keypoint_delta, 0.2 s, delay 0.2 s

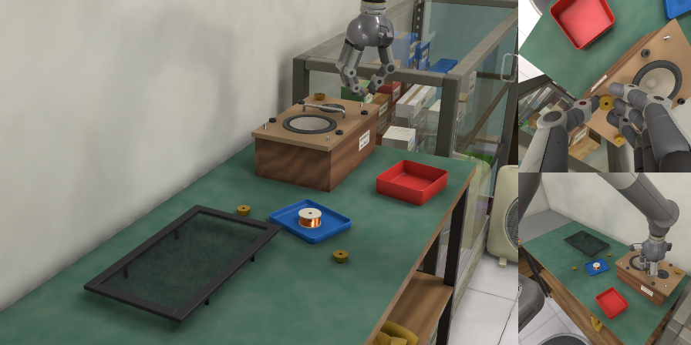R 252 478 1570, -5 100 -1, -97 -5 -23, 23, tips 0 -21 175, 30 16 176, 0 25 179, -30 15 176. Base. Camera 683, 0 41 91, 100 1 0

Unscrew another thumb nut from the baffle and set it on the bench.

R490516403486500491513501515t500508497i500500500m500490497r500500500 B500500500
